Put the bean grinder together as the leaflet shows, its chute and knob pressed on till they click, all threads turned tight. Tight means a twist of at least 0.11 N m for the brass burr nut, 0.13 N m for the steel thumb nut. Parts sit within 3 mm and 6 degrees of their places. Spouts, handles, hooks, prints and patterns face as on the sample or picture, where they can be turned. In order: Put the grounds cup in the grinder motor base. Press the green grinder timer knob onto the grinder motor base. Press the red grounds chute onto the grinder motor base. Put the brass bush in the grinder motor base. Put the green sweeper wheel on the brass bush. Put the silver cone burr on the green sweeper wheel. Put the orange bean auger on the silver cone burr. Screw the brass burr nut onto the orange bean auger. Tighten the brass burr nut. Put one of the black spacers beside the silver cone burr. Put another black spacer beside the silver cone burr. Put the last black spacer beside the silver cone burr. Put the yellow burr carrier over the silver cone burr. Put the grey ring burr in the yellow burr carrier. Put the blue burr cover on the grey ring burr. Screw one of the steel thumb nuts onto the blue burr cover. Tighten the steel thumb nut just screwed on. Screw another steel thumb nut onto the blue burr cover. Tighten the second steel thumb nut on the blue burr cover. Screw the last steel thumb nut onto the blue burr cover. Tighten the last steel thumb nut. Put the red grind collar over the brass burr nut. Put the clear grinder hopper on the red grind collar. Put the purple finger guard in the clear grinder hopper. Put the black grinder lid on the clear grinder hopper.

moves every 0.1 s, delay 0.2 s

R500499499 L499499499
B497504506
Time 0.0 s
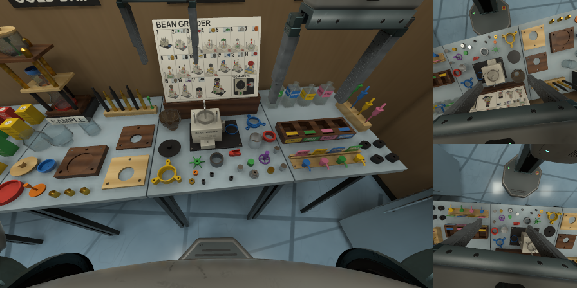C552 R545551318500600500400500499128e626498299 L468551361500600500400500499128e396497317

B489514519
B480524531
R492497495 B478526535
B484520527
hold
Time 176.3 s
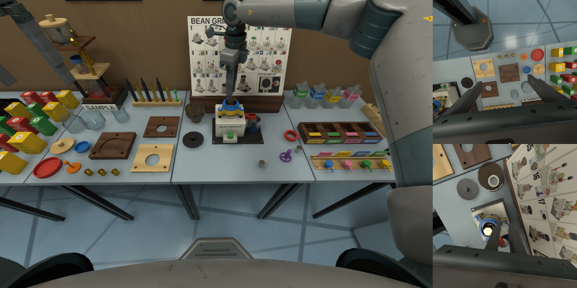C552 R514597392500600500554500584021e579522337 L396551336500600500400500499128e346517276

R500499499500580500500
R500499499500579500500
R500499499500579500500e489486497
R500499499500579500500
R500499499499579500500
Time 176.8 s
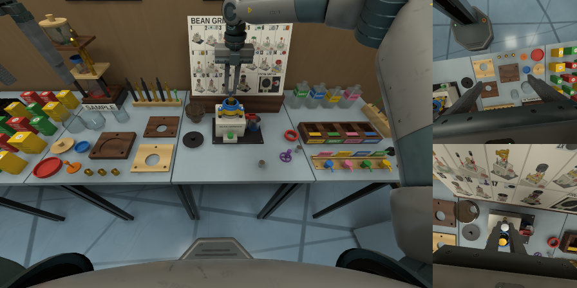C552 R514597392500600500599500490021e577516335 L396551336500600500400500499128e346517276

R500499499499579500500
R500499499499579500500
R500499499500579500500e484483495
R500499499500579499500
R500499499499573499500
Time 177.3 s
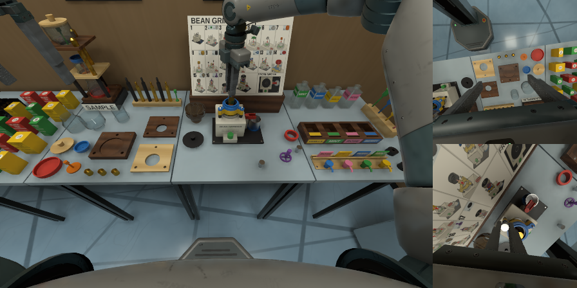C552 R514597392499600500526500403021e573508333 L396551336500600500400500499128e346517276

R500499499499561500500
R500499499500544500500
R500499498500525500500
hold
hold
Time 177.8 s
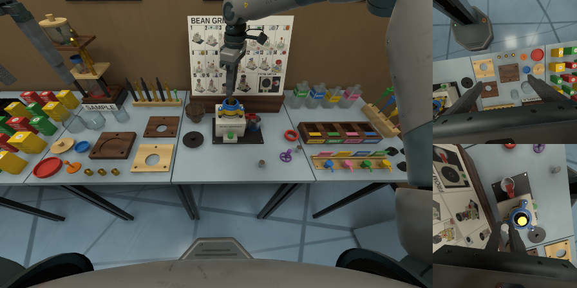C552 R514597392500600500452500412021e568503331 L396551336500600500400500499128e346517276

hold
hold
R500499499500500500510
R500499499500500500507
R501499499500497500500
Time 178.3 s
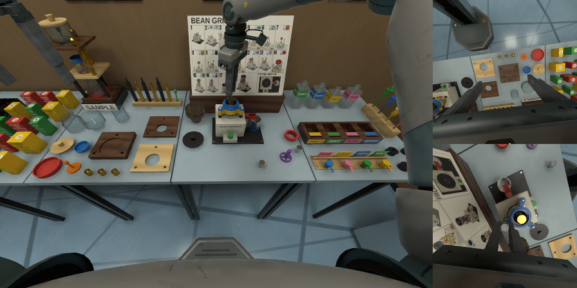C552 R514597392500600500447500415022e568502331 L396551336500600500400500499128e346516276

R502499499500482500500
R502499499500462500500
R502499499500443500500
R501499499500431501500
R501499499500425501500
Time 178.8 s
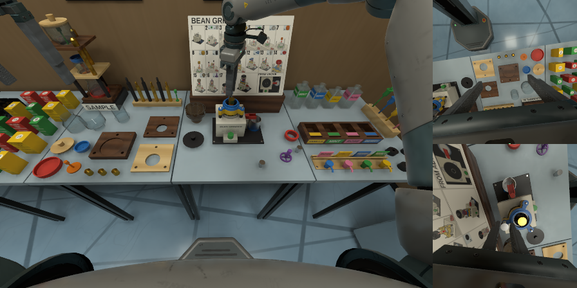C552 R514597392500600500468500405028e569503331 L396551336500600500400500499128e346516276

R501499499500422501500
R501500499501421501500e508518507
R502499499501421500500
R502499499501421500500
R501499498501421500500
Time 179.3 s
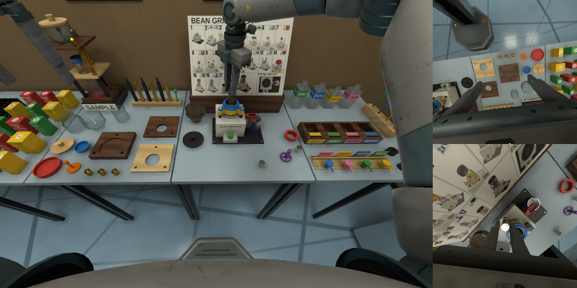C552 R514597392500600499566500425028e574511334 L396551336500600500400500499128e346517276

R501500498500421501500
R501499499500420501500
R501499499500420500500
R501499499501421500500e502514504
R501499498500422500500
